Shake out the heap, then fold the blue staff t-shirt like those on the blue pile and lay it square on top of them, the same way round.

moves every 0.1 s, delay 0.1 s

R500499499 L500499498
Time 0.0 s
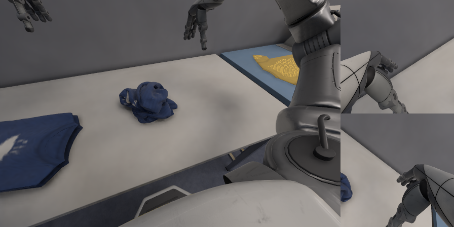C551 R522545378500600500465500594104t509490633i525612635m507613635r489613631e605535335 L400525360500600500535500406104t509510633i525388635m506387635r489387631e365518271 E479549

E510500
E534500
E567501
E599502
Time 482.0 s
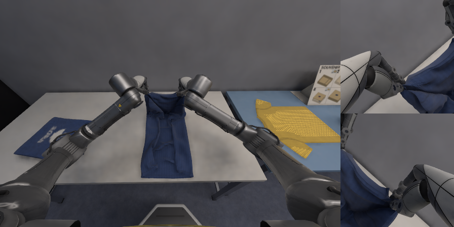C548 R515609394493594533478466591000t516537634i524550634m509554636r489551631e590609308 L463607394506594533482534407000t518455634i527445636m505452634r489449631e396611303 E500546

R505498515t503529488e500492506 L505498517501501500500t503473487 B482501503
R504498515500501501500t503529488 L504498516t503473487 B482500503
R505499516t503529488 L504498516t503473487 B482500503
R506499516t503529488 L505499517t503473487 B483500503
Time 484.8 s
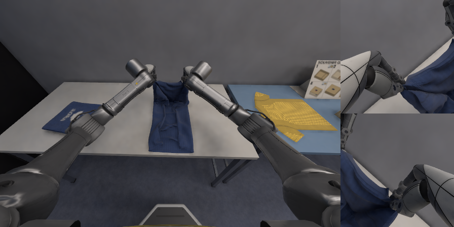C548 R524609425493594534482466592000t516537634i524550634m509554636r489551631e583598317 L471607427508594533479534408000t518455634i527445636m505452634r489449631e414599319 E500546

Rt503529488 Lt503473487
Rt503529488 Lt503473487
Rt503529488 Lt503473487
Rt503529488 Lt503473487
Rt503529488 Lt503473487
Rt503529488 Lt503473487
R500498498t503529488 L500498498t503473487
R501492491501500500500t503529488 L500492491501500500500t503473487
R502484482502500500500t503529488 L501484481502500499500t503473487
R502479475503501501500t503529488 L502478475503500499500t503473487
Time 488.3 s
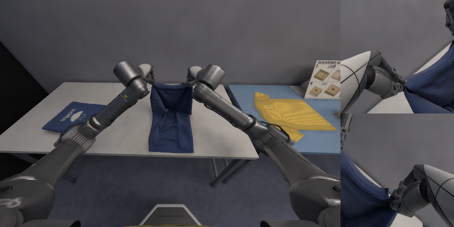C548 R526594396493591542483458589000t516537634i524550634m509554636r489551631e596604308 L473592397510591541479542412000t518455634i527445636m505452634r489449631e404607310 E500546

R500509488t503529488 L500510488t503473487e495506493
R501518480499500500500t503529488 L500519479499500500500t503473487
R501522475498500500500t503529488 L500523474t503473487
R500522475t503529488 L500523474499500501500t503473487
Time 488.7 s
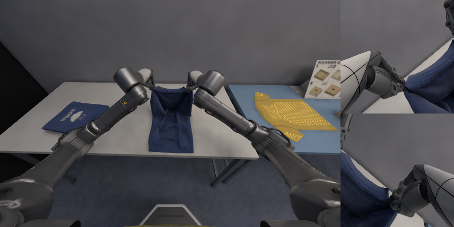C548 R526600390493591541484459590000t516537634i524550634m509554636r489551631e597608305 L473597391510591540479542412000t518455634i527445636m505452634r489449631e402610307 E500546

R500522476498500500500t503529488 L500523475498500501500t503473487
R500523476t503529488 L500524475t503473487
R501523476t503529488 L499523475498500500500t503473487
R500523476498499500500t503529488 L500523474t503473487
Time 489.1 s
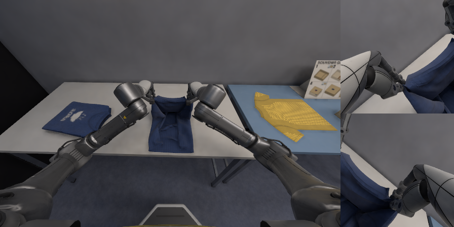C548 R526610380493592539484460590000t516537634i524550634m509554636r489551631e599615297 L472608381509592539479540411000t518455634i527445636m505452634r489449631e400618299 E500546

R500522476t503529488e506512482 L500523474498500501500t503473487
R501522476498500500500t503529488e506511482 L500524475t503473487
R501521478498500500500t503529488 L500522477498500501500t503473487
R500520479497500499500t503529488 L500521478497500500500t503473487
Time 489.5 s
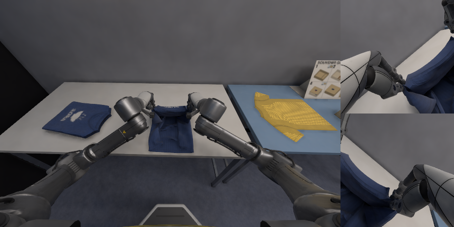C548 R526618372492593537483462591000t516537634i524550634m509554636r489551631e601621288 L472616372509592537478538410000t518455634i527445636m505452634r489449631e398625290 E500546

R500519480497500499500t503529488 L500520479497500500500t503473487
R500519480497500499500t503529488 L500520479497500501500t503473487
R500519479497500499500t503529488 L500519478497501501500t503473487e495507485
R501518479497500499500t503529488 L500520478497500501500t503473487e495506484
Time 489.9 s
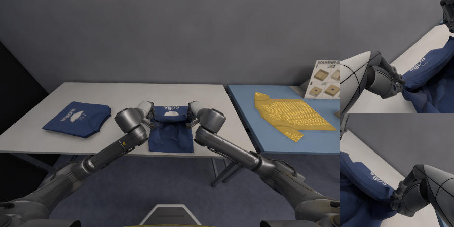C548 R526627363493594534483466592000t516537634i524550634m509554636r489551631e602626281 L472625363508594534478535409000t518455634i527445636m505452634r489449631e397630282 E500546

R501519480497500500500t503529488 L500520479497500501500t503473487e497507483
R501519480497500500500t503529488 L501519479497500501500t503473487
R501519479497500499500t503529488 L501520478497500500500t503473487
R500519479497500499500t503529488 L500520478497500500500t503473487
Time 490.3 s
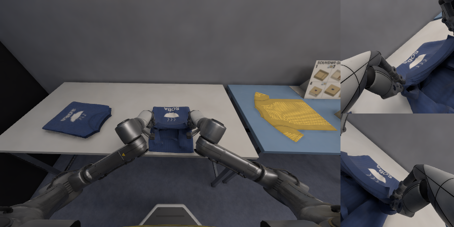C547 R527635355494595530483470594000t516537634i524550634m509554636r489551631e603630274 L472634354507595530478531407000t518455634i527445636m505452634r489449631e396633274 E500546

R500519480497500499500t503529488 L500520478497500501500t503473487
R500517482497500500500t503529488e504504486 L500517481497500501500t503473487
R500510488t503529488 L500511488t503473487
Rt503529488 Lt503473487
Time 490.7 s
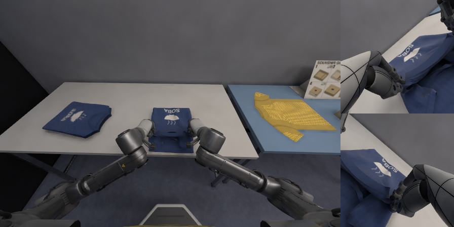C547 R527644346495597526483474595000t516537634i524550634m509554636r489551631e604633267 L472643345506597525477526406000t518455634i527445636m505452634r489449631e395637266 E500546

Rt503529488 Lt503473487
Rt503529488 Lt503473487
Rt503529488 Lt503473487
Rt503529488 Lt503473487
R500491501t503529488 L500491501t503473487
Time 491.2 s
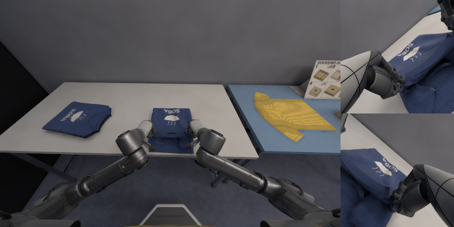C547 R526644346495597525483474595000t516537634i524550634m509554636r489551631e605633266 L472644345506597525477526406000t518455634i527445636m505452634r489449631e395637265 E500546

R500479505t503529488 L500479504t503473487
R500471507500500499500t503529488 L500470507t503473487
R500469507t503529488 L500468508t503473487e502489528
R500469507t503529488 L500468508t503473487
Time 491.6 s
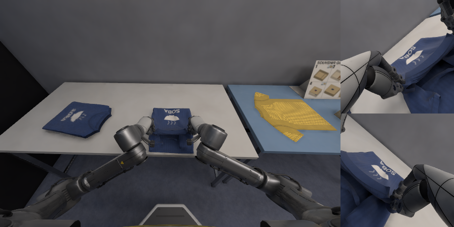C547 R527637348495597525482474595000t516537634i524550634m509554636r489551631e604631271 L472637347506597525477526406000t518455634i527445636m505452634r489449631e396635270 E500546

R500468508t503529488 L500468507t503473487
R500468507t503529488e498486526 L501468507t503473487
R500468507t503529488 L500468507t503473487
R500470509501500499500t503529488 L500468509t503473487
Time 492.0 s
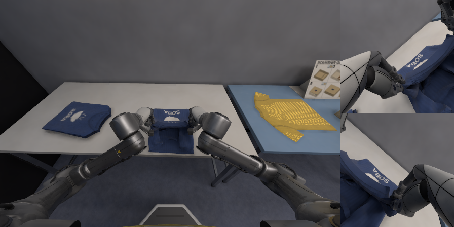C547 R527624351495597525482474595000t516537634i524550634m509554636r489551631e603626281 L472623350506597525477526406000t518455634i527445636m505452634r489449631e398631281 E500546

R500471512t503529488 L500470512501500500500t503473487
R500472513502500500500t503529488 L500471514502500500500t503473487
R500473513t503529488 L500472515502500500500t503473487
R500473513502500501500t503529488 L500472515502500499500t503473487e503483522
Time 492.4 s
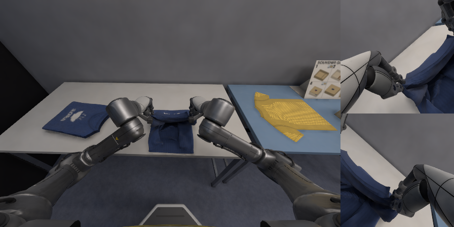C548 R527612356496596527482473595000t516537634i524550634m509554636r489551631e601620290 L472611355506596526477527406000t518455634i527445636m505452634r489449631e401625291 E500546

R501472514502500501500t503529488 L500472514502500499500t503473487e502482521
R501472514502500500500t503529488 L500471514502500500500t503473487
R500473513502500500500t503529488 L500471514503500500500t503473487
R500486505501500500500t503529488 L500486505501500500500t503473487
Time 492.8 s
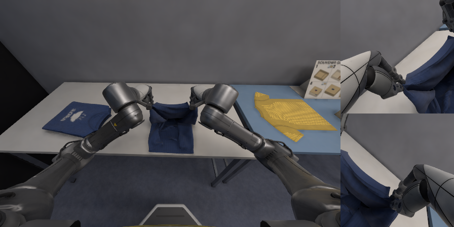C548 R527601362495596529482471594000t516537634i524550634m509554636r489551631e599614298 L472599362507596529477529407000t518455634i527445636m505452634r489449631e402618301 E500546

R500507492499500500500t503529488 L500507492498500500500t503473487
R500521482497500499500t503529488 L500522482496500500500t503473487
R500525480496500499500t503529488e504511486 L500526479496500501500t503473487
R500526481495500499500t503529488 L500527480496500501500t503473487
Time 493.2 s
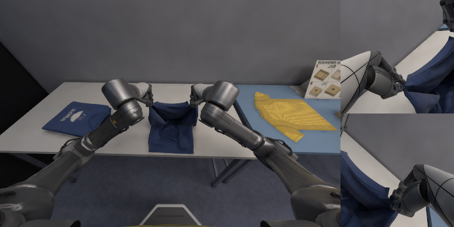C548 R527601362495596528482471594000t516537634i524550634m509554636r489551631e599615297 L472599361507596528477528407000t518455634i527445636m505452634r489449631e402618300 E500546

R500526482495500499500t503529488 L500527481495500501500t503473487
R500526482495500499500t503529488 L500527481495500501500t503473487
R500526481495500499500t503529488 L500526480495500502500t503473488
R499524482495500499500t503529488 L500525481495500502500t503473488
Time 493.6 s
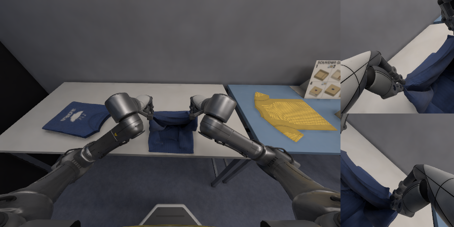C548 R527613353496598521482479596000t516537634i524550634m509554636r489551631e601620291 L472612352505598521477521405000t518455634i527445636m505452634r489449631e401624292 E500546

R499522484495500499500t503529488 L500524484495500501500t503474487
R500522486496500499500t503529488 L500523486496500501500t503474487
R500522486496500499500t503529488 L499522486496500501500t503474487
R500522486496500499500t503529488 L500522485496500501500t503473488e494506485
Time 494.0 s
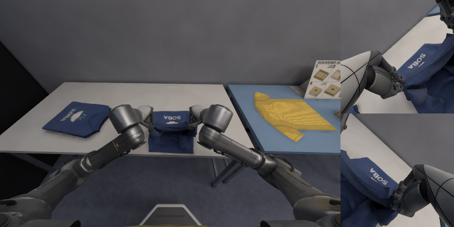C548 R527624347498599514482485597000t516537634i524550634m509554636r489551631e601625285 L472623346503599514477515404000t518455634i527445636m505452634r489449631e400629285 E500546

R500521486496500499500t503529488 L500521485496500501500t503473488
R500521486496500499500t503529488 L500522486496500501500t503473488
R499522486496500499500t503529488e504506487 L499522486496500500500t503474488
R500522487497500500500t503529488e504505487 L499522486497500500500t503474487
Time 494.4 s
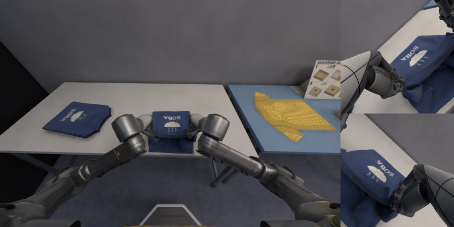C547 R527633341499600508482491598000t516537634i524550634m509554636r489551631e602628278 L472632340502600509477509403000t518455634i527445636m505452634r489449631e399632279 E500546

R500521486497500500500t503529488 L500522486497500501500t503474487
R500516489497500499500t503529488 L500516489497500501500t503474487
Rt503529488 L500507494t503474488
Rt503529488 Lt503474488
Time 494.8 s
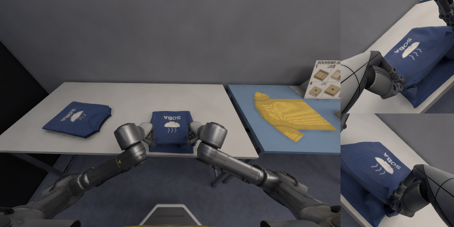C547 R527642336500600504482496598000t516537634i524550634m509554636r489551631e603631273 L472641334501600504477504403000t518455634i527445636m505452634r489449631e397635272 E500546

Rt503529488 Lt503474488
R500499499t503529488 Lt503474488
Rt503529488 Lt503474488
R500500498t503529488 L500501498t503474488
R499506496498500500500t503529488 L500506495498500501500t503474488
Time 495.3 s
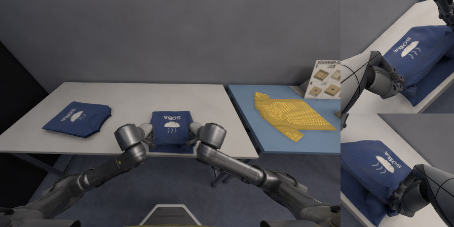C547 R527642335500600503482497598000t516537634i524550634m509554636r489551631e603631273 L472641334501600503477504403000t518455634i527445636m505452634r489449631e397635272 E500546

R498511494497500500500t503529488 L500512492497500501500t503474488
R498513492496500500500t503529488 L500514491496500501500t503474488
R498513492496500499500t503529488 L500515490496500501500t503474488
R498514492496500499500t503529488 L501514490496500501500t503474488
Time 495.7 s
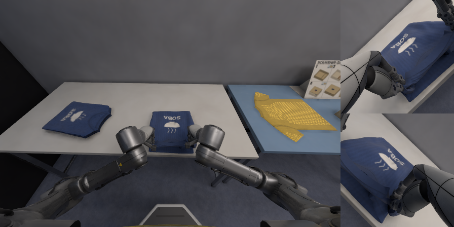C547 R526646333500600500482500598000t516537634i524550634m509554636r489551631e602632271 L472646331500600500477499403000t518455634i527445636m505452634r489449631e397636269 E500546

R498514492496500499500t503529488 L501515490496500501500t503474488
R498514492496500500500t503529488 L501515490496500501500t503474488
R499512493496500500500t503529488 L501513491497500501500t503474488
R499507495t503529488 L500507494498500500500t503474488
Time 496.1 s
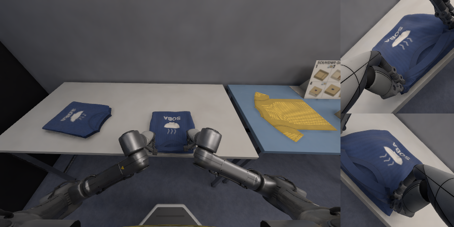C547 R525652330501600494482506598000t516537634i524550634m509554636r489551631e601633269 L472653327498600494477493403000t518455634i527445636m505452634r489449631e398638266 E500546

Rt503529488 Lt503474488
Rt503529488 Lt503474488
Rt503529488 Lt503474488
Rt503529488 Lt503474488
Rt503529488 Lt503474488
Rt503529489i496486494r500501500 Lt503474488i493518492r500499501
Rt501515495i500500499m498501498r500512503 Lt500489495i497505498m501492501r499488503
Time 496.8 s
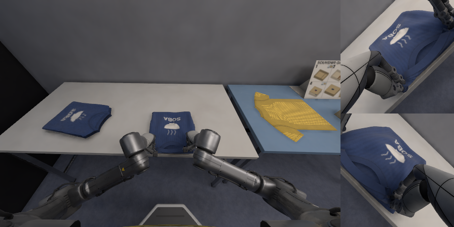C547 R525654329501600492482509598000t516537634i524550634m509554636r489551631e601634268 L472654326498600492477492403000t518455634i527445636m505452634r489449631e398638265 E500546

Rt497488501i503528505m499524502r500528503 Lt496519502i499480502m501465506r499473503
Rt495469500i502542502m499537500r500538501 Lt493539501i499464501m501453503r500462501
Rt494463500i501540500m499535500r500535498 Lt493544500i498464499m500464500r501465498
Rt496476499i497520498m498519498r500521497 Lt496528498i498478498
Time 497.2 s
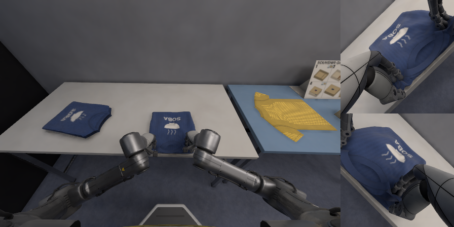C547 R525654329501600491482509598045t513520635i527581638m508581638r488583634e601634268 L472654326498600492477492403045t514479636i527420638m506415638r488417634e398638265 E500546

Ri498511498m499511498r500510498 Lt499510499i498488498m500492498r500490498
hold
Ri500504499
hold
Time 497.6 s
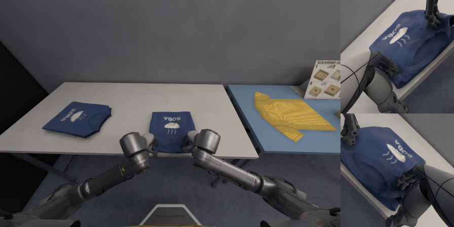C547 R525654329501600492482509598077t511504634i525597636m507597635r488598631e601634268 L472654326498600492477492403078t511496634i525403636m506402636r489402632e398638265 E500546

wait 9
R500498500499500500500 L502498500499500500500
R499497501498500499500 L503496501498500501500
R498496501498500499500 L503496501498500501500
R498496501498500499500 L503496501498500501500
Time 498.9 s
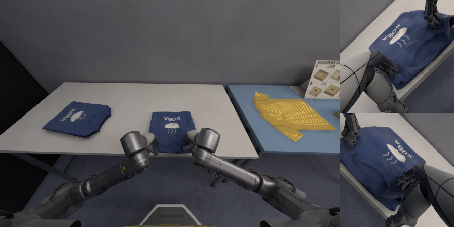C547 R525654330501600490482510598078t511504634i525598635m507597635r488598631e600634269 L473654326498599490477490403078t511496634i525402636m506402636r489401632e399638266 E500546

R498495501498500499500 L503495501498500501500
R499495500498500499500 L503495500498500500500
R499495500498500500500 L503496500498500500500
R498495501498501500500 L503496500497500501500
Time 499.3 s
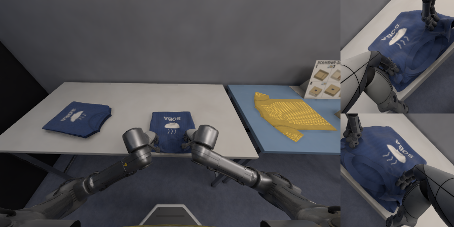C547 R524652330503599487482513597078t511504634i525598635m507597635r488598631e599633272 L474652327497599487477487404078t511496634i525402636m506402636r489401632e401638269 E500546

R498496501497501499500 L504495501
R498496501 L503495501498500501500
R499497500
hold
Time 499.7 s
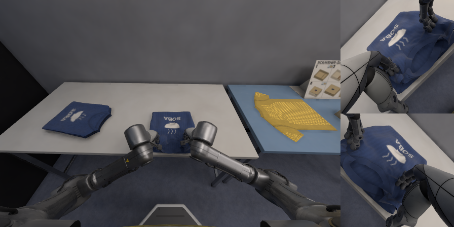C547 R524651330503599484483517597078t511504634i525598635m507598635r488598631e597633275 L475651327496599484477483404078t511496634i525402636m506402636r489401632e404638272 E500546

hold
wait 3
L500500500
R500500499
hold
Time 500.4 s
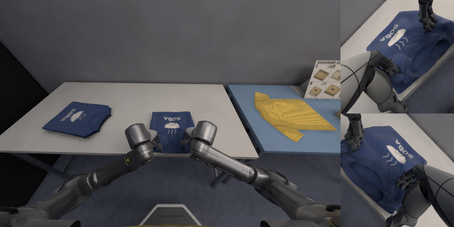C547 R524651331503599484483517597078t511504634i525598635m507598635r488598631e597633275 L475651327495599483477483404078t511496634i525402636m506402636r489401632e404638273 E500546

R500500500499500500500
hold
R500499499
hold
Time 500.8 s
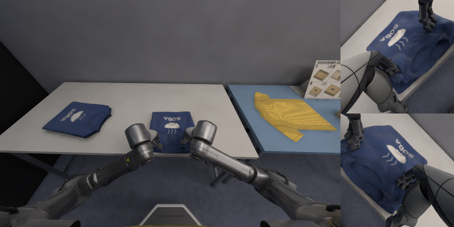C547 R524651331503598483483518597078t511504634i525598635m507598635r488598631e597633275 L475651327495599483477483404078t511496634i525402636m506402636r489401632e404638273 E500546

R499499499501499500500 L500500500
R498501500500497500500 L501502501500502499500
R497503500500495500500 L503503502500505499500
R496505500500495500500 L504504503500506500500
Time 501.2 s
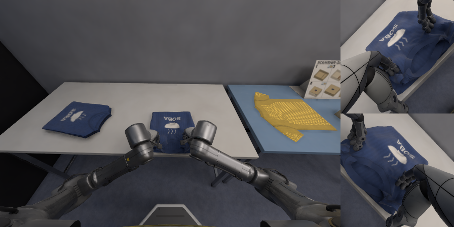C547 R523651331504598483480518596078t511504634i525598635m507598635r488598631e597633275 L475651328496599483475483405078t511496634i525402636m506402636r489402632e404638273 E500546

R496505500500494501500e504496502 L504505503500506500500e496495505
R496505500500494501500e505496503 L504505503500505500500e495496504
R496504499500495500500 L504505501500505499500
R497503492500497500500 L503503494
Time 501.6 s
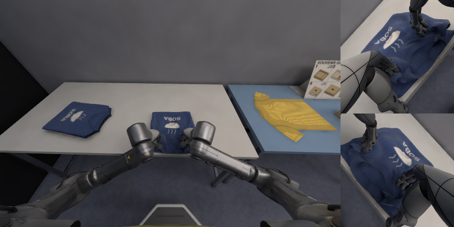C547 R522654331505598483472518594078t511504634i525598635m507598635r488598631e598632276 L477654329494598484467483407078t511496634i525402636m506402636r489402632e402636274 E500546

R498501486 L501501488
R499500482 L500500484500500500500
R500500482 L500500484
R500501482 L499501485
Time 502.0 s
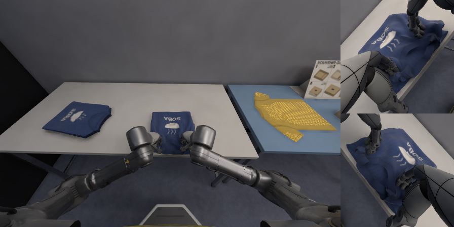C547 R521654326505599484470517594078t511504634i525598635m507598635r488598631e599633273 L478654325494599484465483408078t511496634i525402636m506402636r488401632e401637272 E500546

R500501482 L499501485
R500501482 L500500485
R500501483 L500500485
R499500483 L500501484m500501500
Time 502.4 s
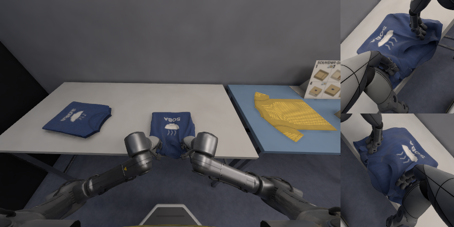C547 R521655319505599484470517594078t511504634i525598635m507598635r488598631e600634269 L477655319494599484465483408078t511496634i525402636m506402636r488401632e401638268 E500546

R500500484 L500500484
R500500484 L500500485
R500501483 L500501485
R499501483 L500501485
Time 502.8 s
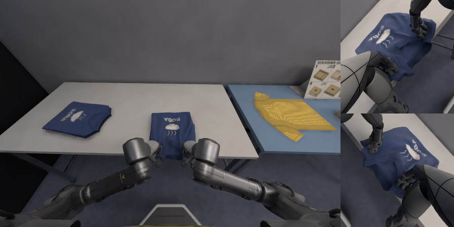C547 R521655312505599484470517594078t511504634i525598635m507598635r488598631e600636265 L477655313494599484466483408078t511496634i525402636m506402636r488401632e400640264 E500546

R499500484 L499500486
R500500490 L499500490m501501500
hold
hold
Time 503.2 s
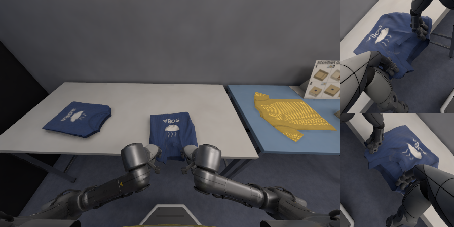C547 R521656307505599483470517594078t511504634i525598635m507598635r488598631e600637261 L477656308494599484465483408078t511496634i525402636m507402636r488401632e400641260 E500546

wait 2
Lm500502500
L499499500m500502499
L496499502500499500500
R501499500 L492500504500498500500
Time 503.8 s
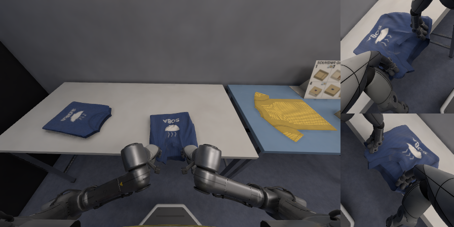C547 R521656307505598483470518594078t511504634i525598635m507598635r488598631e600637261 L477656308494598484465483408078t511496634i525402636m507402635r488401632e400641260 E500546

R502499501500501500500 L490500505500498500500
R503499501 L490500506500498500500m500499501
R503499500500502500500 L490500506500498500500
R503499500 L490500505500497501500
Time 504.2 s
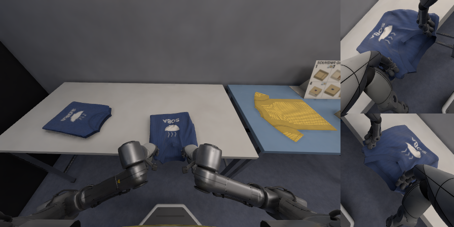C547 R521656308505598483471518594078t511504634i525598635m507598635r488598631e600637261 L473656311495598483468482407078t511496634i525402636m507403635r488401632e397640260 E500546

R502499500 L490500505e492495501
R502499501500501500500 L491500505501498500500e492495501
L494499503
L498499500500499500500
